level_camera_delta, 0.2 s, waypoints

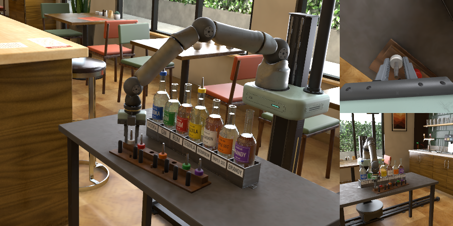R -114 701 1697, 0 100 0, 100 0 1, 29. Base. Camera 749, 2 32 95, 100 -6 0

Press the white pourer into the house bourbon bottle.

R500489500500500500490 B500500500
